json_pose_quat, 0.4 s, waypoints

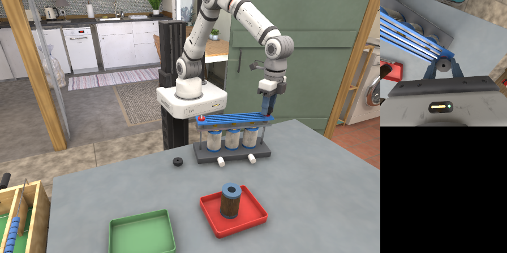R 613 45 184, 0 0 -100, -30 95 0, 34. Camera 1187 -577 583, -76 40 -51, 46 89 0
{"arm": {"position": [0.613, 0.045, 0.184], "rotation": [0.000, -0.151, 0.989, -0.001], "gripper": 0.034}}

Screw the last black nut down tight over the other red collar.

{"arm": {"position": [0.614, 0.045, 0.185], "rotation": [0.000, -0.153, 0.988, -0.001], "gripper": 0.052}}
